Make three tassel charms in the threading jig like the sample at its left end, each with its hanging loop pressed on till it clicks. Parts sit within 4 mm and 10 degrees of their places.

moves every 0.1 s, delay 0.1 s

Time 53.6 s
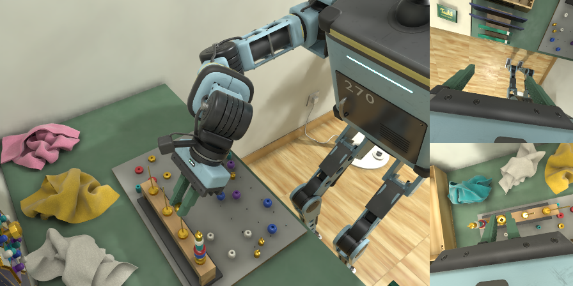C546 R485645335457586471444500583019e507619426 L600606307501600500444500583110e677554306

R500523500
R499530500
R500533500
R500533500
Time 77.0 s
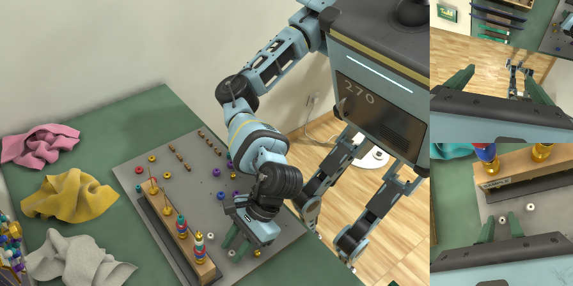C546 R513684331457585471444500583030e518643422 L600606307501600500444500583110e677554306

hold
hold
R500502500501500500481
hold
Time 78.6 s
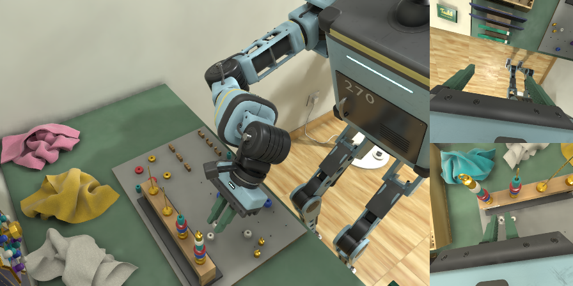C546 R502659336457585471444500583016e510631426 L600606307501600500444500583110e677554306

R475463507
R479475501
R483487496
R490495495
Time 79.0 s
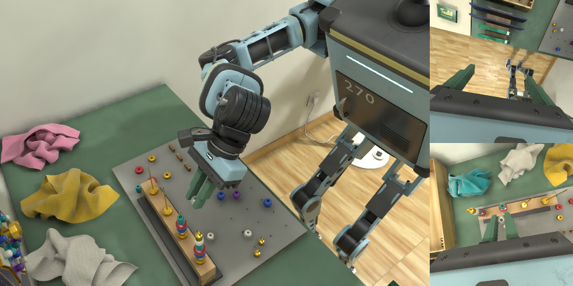C546 R492644339457586471444500583016e507622428 L600605307501600500444500583110e677554306

R495497497
hold
hold
R500500499
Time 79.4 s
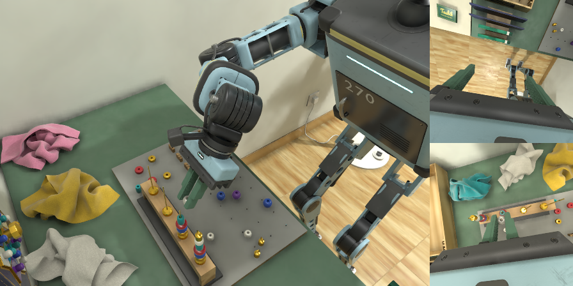C546 R489642338457586471444500583016e507620427 L600606307501600500444500583110e677554306

hold
hold
hold
R494501497
R488502493
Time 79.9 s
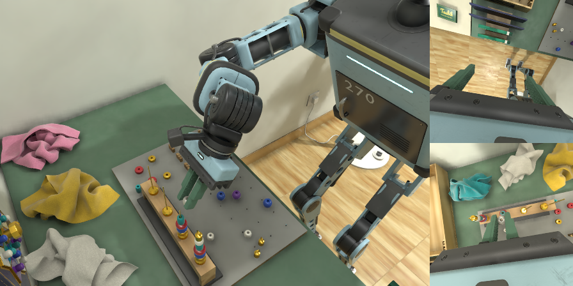C546 R489642337457586471444500583016e507620426 L600606307501600500444500583110e677554306

R489505493
R494508496
R497511498
R499513500
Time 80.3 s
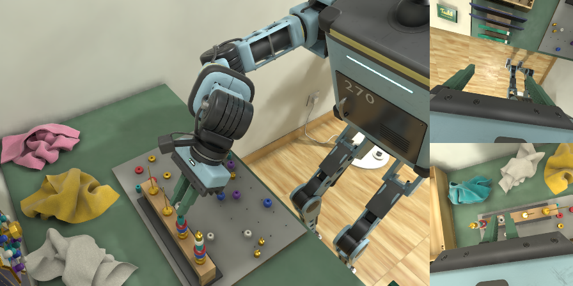C546 R485644335457586472444499583016e508620425 L600606307501600500444500583110e677554306

R500516500
R500516500500500500515
R500510500500500500512
hold
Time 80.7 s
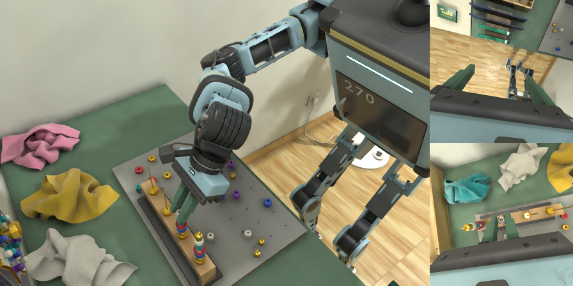C546 R485651335457586471444500583024e508623426 L600606307501600500444500583110e677554306

R500500500
hold
hold
hold
R509499506
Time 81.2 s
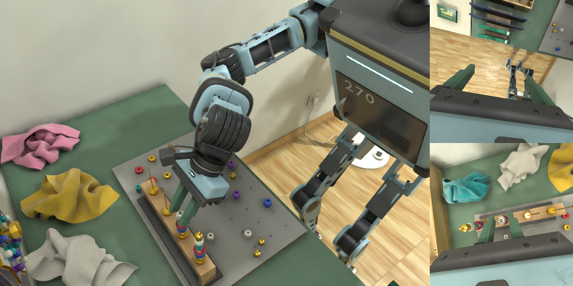C546 R485652335457586471444500583028e508624426 L600606307501600500444500583110e677554306

R519499512500499500500e494503511
R531505514500498500500e495507512
R540513511500497499500
R545522505500495499500
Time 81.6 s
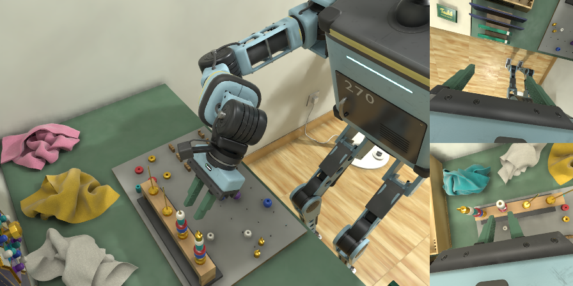C546 R495653339457585470442500582028e506626429 L600605307501600500444500583110e677554306

R546527500501494500500
R547530497501494500500
R547530496500495500500
R545530497500495500500
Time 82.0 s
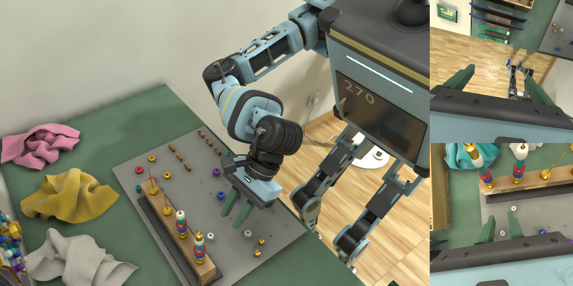C546 R515664339460586467436500577028e509634429 L600606307501600500444500583110e677554306

R541528497500495500500
R528525498500496500500
R514520499500497499500
R505513500
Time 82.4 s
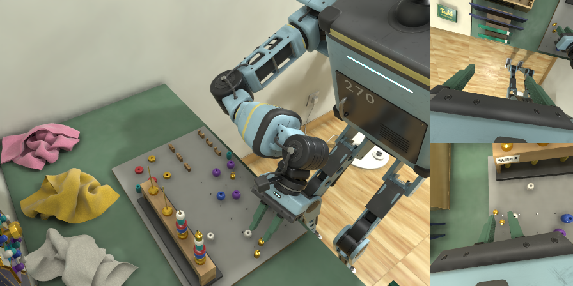C546 R529675338462585464431500572028e514641426 L600606307501600500444500583110e677554306

R501507500
hold
R500500500
hold
hold
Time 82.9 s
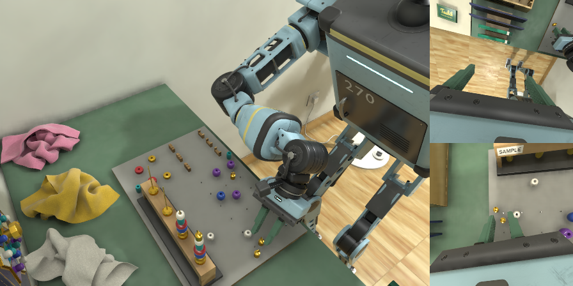C546 R530678338463586464430501572028e515643427 L600606307501600500444500583110e677554306

R501509501500500500493
R501518501
R501521501
R500516500
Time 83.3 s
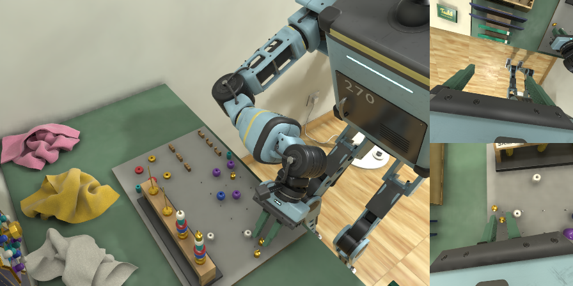C546 R530682339463586464430501572021e516645427 L600606307501600500444500583110e677554306

R500509500
hold
hold
R501501500501500500479
hold
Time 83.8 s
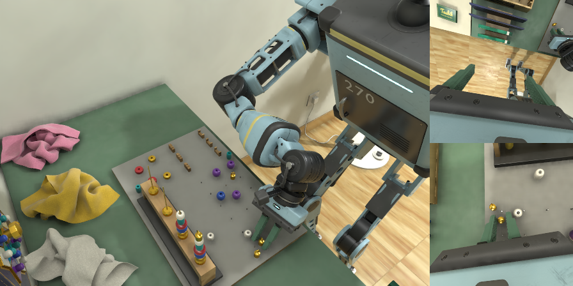C546 R530685339463586464431500572021e516646428 L600606307501600500444500583110e677554306

hold
hold
R499499500
R499491500500499500500
R497479500
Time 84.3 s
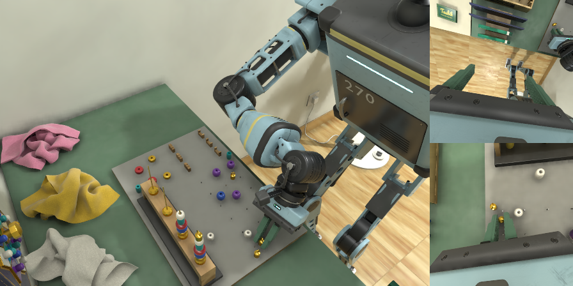C546 R531685338463586464430500572013e516646427 L600606307501600500444500583110e677554306

R489468501500497500500
R478461502500494500500
R468461503500493500500
R462464504500492500500
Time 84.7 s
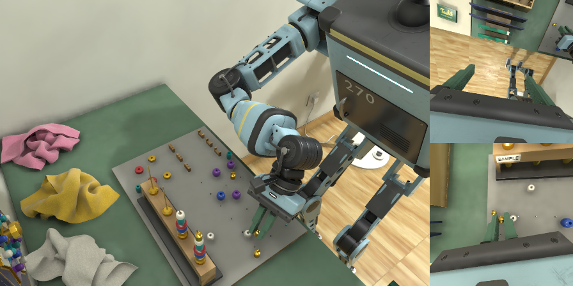C546 R526673339465586463427500568013e512640429 L600606307501600500444500583110e677554306

R460466505499492500500
R460466505499492500500
R459466505500492500500
R459466504500492500500
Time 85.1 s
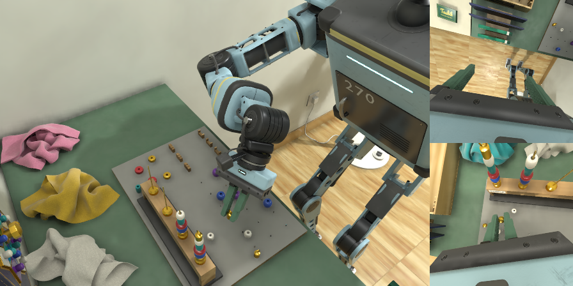C546 R507657341470586458419500558013e503628438 L600606307501600500444500583110e677554306

R461469502500493500500
R465472498499494500500
R475480493499495500500
R485488490
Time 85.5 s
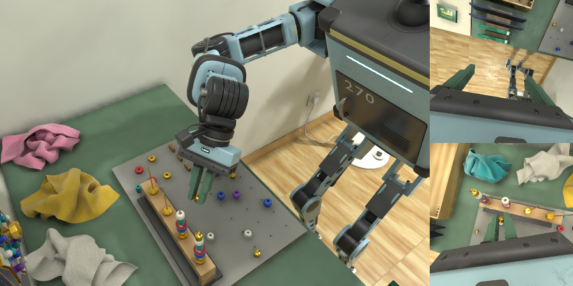C546 R492645342474586456413500550012e501622440 L600606307501600500444500583110e677554306

R493495492500499501500
R497498495
R499500498
R499500499
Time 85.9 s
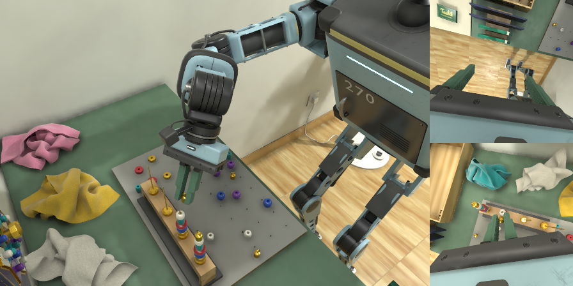C546 R488642338475586455412500548012e502620437 L600606307501600500444500583110e677554306

hold
hold
hold
R496500494
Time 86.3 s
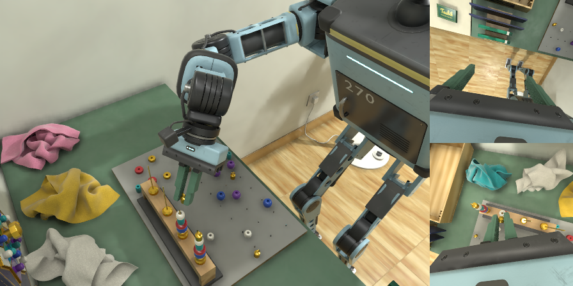C546 R488642338475586455412500548012e502619437 L600606307501600500444500583110e677554306

R492502489
R493506490
R497509495
R499509499
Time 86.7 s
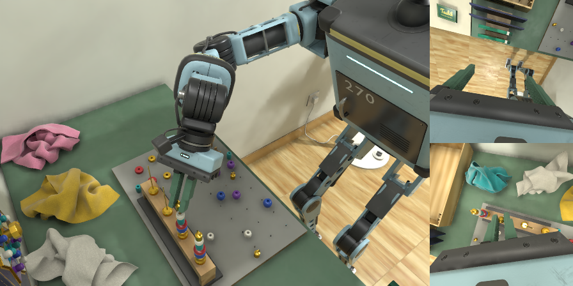C546 R485644335475586455412500548012e503619434 L600606307501600500444500583110e677554306

R500509500
R500508500
R500507500
hold
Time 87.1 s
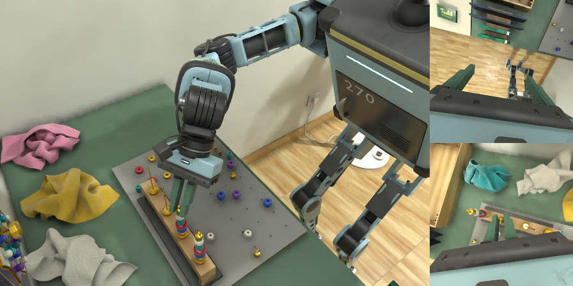C546 R486647335475585454412500548013e503621434 L600605307501600500444500583110e677554306

R499504500
R499504500
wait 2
R499501500
R499499500
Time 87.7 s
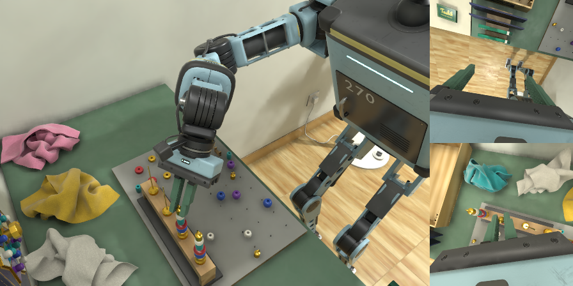C546 R486647335475585454412500548013e503621434 L600606307501600500444500583110e677554306

R499497500
R499496500
R500495500
hold
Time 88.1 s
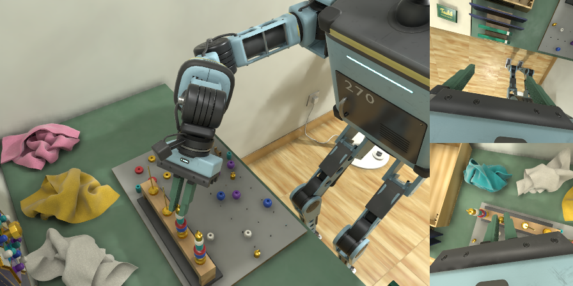C546 R485646335476586455412500548013e503621434 L600606307501600500444500583110e677554306

hold
hold
R499502499
R499505499500499500514
hold
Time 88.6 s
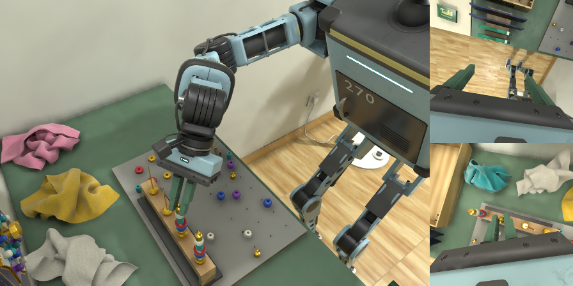C546 R485646335476586455412500548013e503620434 L600605307501600500444500583110e677554306

hold
hold
hold
hold
R506500510500501500507
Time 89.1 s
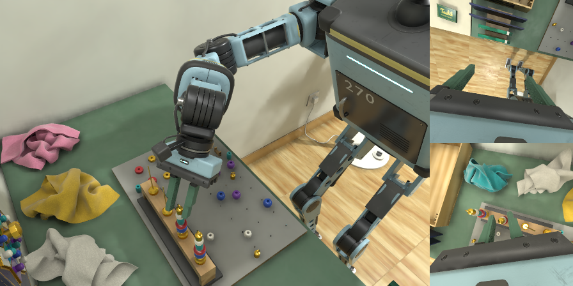C546 R485647334476586455412500547027e503621434 L600606307501600500444500583110e677554306

R510500522500502500500
R507504533500505500500
R500511540500507500500
R491520543500510499500
